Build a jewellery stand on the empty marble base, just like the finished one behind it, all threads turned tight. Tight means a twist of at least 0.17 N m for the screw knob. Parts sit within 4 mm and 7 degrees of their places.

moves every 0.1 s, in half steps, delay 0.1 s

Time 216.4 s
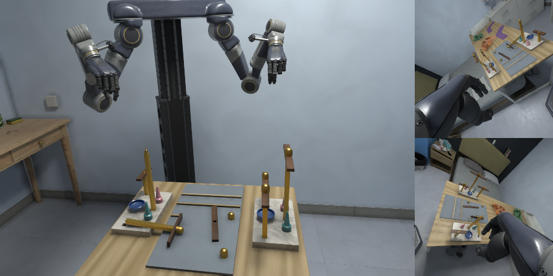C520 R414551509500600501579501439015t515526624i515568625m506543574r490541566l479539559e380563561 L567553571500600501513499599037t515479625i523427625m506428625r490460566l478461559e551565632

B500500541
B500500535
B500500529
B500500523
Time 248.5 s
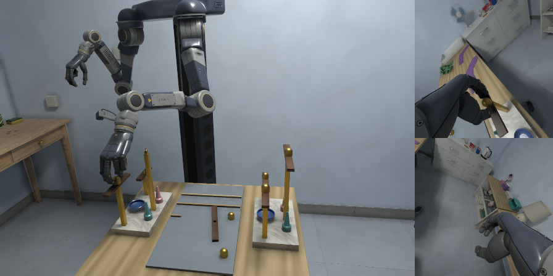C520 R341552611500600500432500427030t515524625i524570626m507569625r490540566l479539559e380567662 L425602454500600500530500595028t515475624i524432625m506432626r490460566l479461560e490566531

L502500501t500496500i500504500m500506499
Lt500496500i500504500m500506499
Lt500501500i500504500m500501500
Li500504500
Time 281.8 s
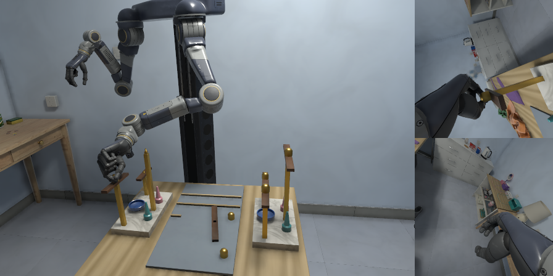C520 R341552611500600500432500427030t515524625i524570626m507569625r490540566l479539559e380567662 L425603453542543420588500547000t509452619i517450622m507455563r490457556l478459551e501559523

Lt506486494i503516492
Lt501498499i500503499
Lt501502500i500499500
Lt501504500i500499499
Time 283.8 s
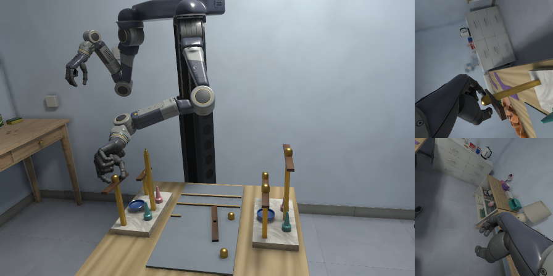C520 R341552611500600500432500427030t515524625i524570626m507569625r490540566l479539559e380567662 L423603457554544428580500560017t515475624i515431625m506457574r490459566l479461559e491562524

L498498499500466500500
L497498497500466500500
L498498499500474500500
L501498502500488500500
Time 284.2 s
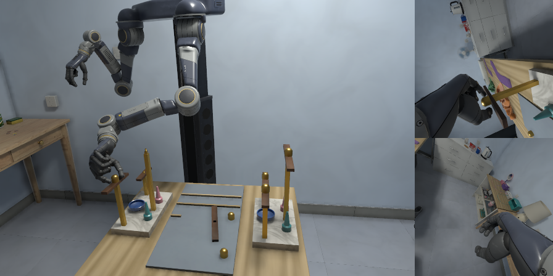C520 R341552611500600500432500427030t515524625i524570626m507569625r490540566l479539559e380567662 L422603457572544446560500580017t515475624i515431625m506457574r490460566l479461559e475560521

L502498501
hold
hold
hold
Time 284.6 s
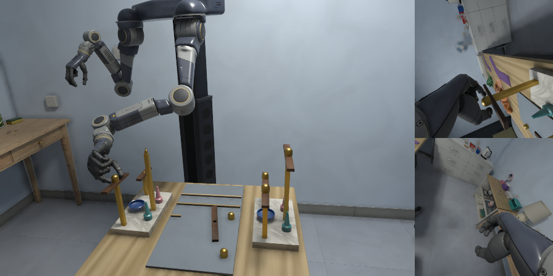C520 R341552612500600500432500427030t515524625i524570626m507569625r490540566l479539559e380567662 L422603457573544448558500582017t515475624i515431625m506457574r490460566l479461559e474559521

hold
Lt500496500i500504500
L502500501
Lt500496500i500505500
Lt500496500i500505500
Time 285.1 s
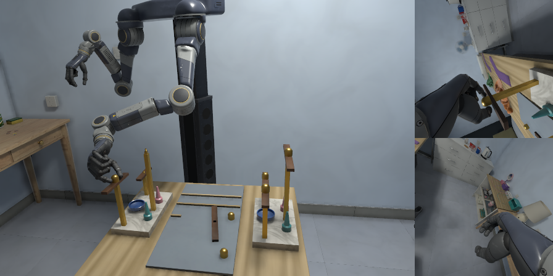C520 R341552612500600500432500427030t515524625i524570626m507569625r490540566l479539559e380567662 L422603457573544448558500581011t515472624i516434625m506457574r490460566l479461559e474560521

Lt500496500i500505500
Lt500501500i500501500
Lt500496499i500506498
Lt501490497i502511496m500500497r500500497l500500498
Lt501485496i502514496l501500497
Lt501486496i502513496m501500497r500500497
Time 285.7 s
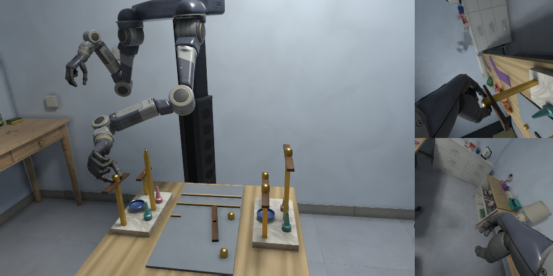C520 R341552611500600500432500427030t515524625i524570626m507569625r490540566l479539559e380567662 L422603457573544448558500581008t515471624i516437625m506457573r490460565l479461559e474560521

Lt501486496m501500497r500500497l501499497
Lm500500497r500500497
Lm500500497r500500497l500500498
Lm500500497r500499497l500500498
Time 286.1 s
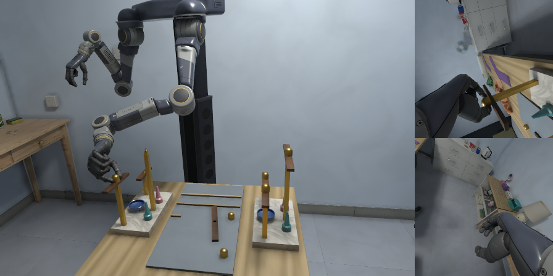C520 R341552612500600500432500427030t515524625i524570626m507569625r490540566l479539559e380567662 L422603457573544448558500581007t515470624i516437625m507457568r490460560l479460555e474560521

hold
Lm500500497r500499498l500499498
L502500499
L504500499
L505498496m500499498r499499499l500499499
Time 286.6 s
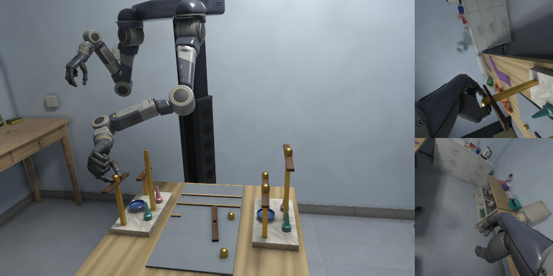C520 R341552612500600500432500427030t515524625i524570626m507569625r490540566l479539559e380567662 L422604457573544448558500581008t515470624i516437625m507457565r490459558l479460552e474559521

L505498496
L505500496
L507500494m500499500r500499499l500499499
L509498493
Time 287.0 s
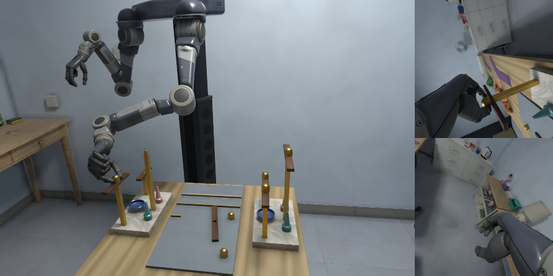C520 R341552611500600500432500427030t515524625i524570626m507569625r490540566l479539559e380567662 L423604456573544448558500581008t515469624i516437625m507456563r490458557l478459551e474559521

L507498494
L505500496
L505500496
hold
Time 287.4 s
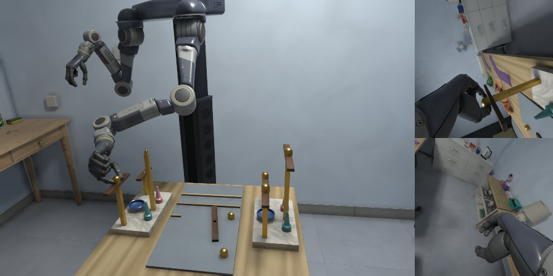C520 R341552611500600500432500427030t515524625i524570626m507569625r490540566l479539559e380567662 L424604455573544448558500581008t515469624i516437625m507455563r490458556l478458551e475559521

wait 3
Lt503478493i504522492l500500501
L504498501500502500500t504469487i505530486
L504500501500514500500t504469486i505531485r500499500
L505500503500526500500t503468486i504532485l501500500e549506505
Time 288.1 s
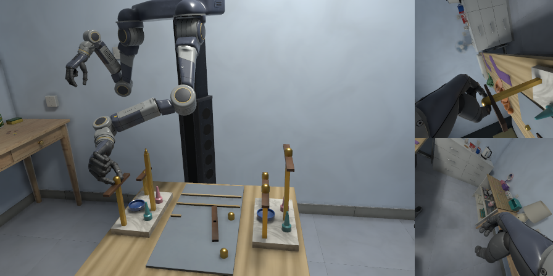C520 R341552612500600500432500427030t515524625i524570626m507569625r490540566l479539559e380567662 L424603455573544447559500581007t516469624i517438625m507455563r490458556l478458551e476559521

L508500506500532500500t504469486
L508500506500532500500
L505498505500532500500i506533484
L505498505500532500500t503471487i506534483
